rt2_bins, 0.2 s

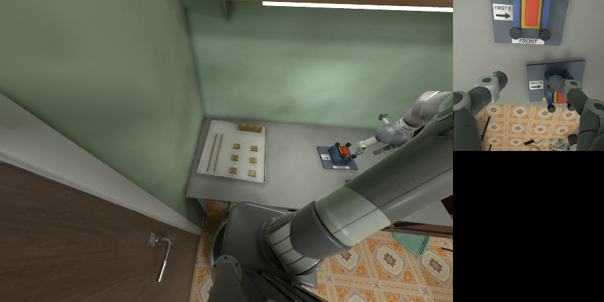R 539 -401 222, 1 -4 -100, 21 -98 4, 58, tips 0 -42 176, 30 125 157, 0 39 178, -30 124 157. Base. Camera 7 173 835, 52 13 -85, 24 -97 0

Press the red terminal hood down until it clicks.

1 128 128 128 128 128 128 157 128 128 128 128 128 128 128 128 128 128 128 128 128 128 128
